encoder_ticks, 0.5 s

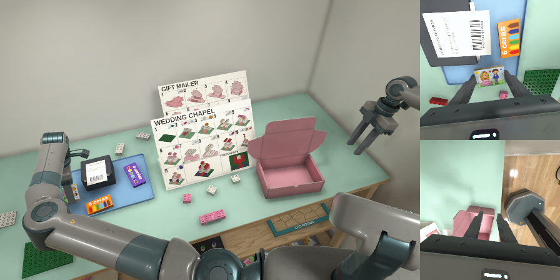R joints 112 39 -106 86 120 -82 -63, 648 -202 212, -8 25 -97, -96 -29 0, 41. L joints 111 85 -117 62 87 -86 100, 419 858 60, -8 12 -99, -84 -54 0, 81. Torso joints 603. Base. Camera -167 222 987, 71 10 -70, 13 -99 -1
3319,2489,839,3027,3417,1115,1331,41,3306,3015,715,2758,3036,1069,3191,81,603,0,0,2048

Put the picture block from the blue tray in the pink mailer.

3319,2488,839,3024,3417,1114,1329,41,3365,3114,819,3124,2969,915,3220,67,603,0,0,2048
